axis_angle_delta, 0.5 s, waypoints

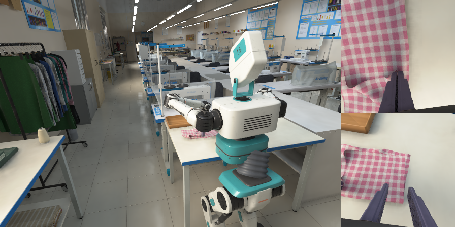R 407 -115 85, 56 -5 -83, -9 -100 0, 43. L 432 50 21, 12 0 -99, -99 2 -12, 2. Base. Camera -758 658 743, 89 -26 -37, -30 -95 -5

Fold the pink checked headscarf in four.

right position: 0.0 0.0 0.0
left position: 0.7 0.6 1.6; rotation: -0.08 -0.02 1.00 4.3; gripper: 0.1
